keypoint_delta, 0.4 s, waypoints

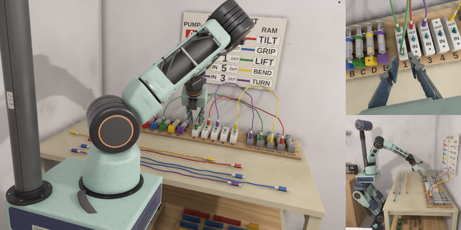R 127 400 1187, 15 83 54, 97 -4 -22, 28. Camera 1295, 2 31 95, 100 -7 0

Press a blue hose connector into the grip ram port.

R520456447502533435515513460
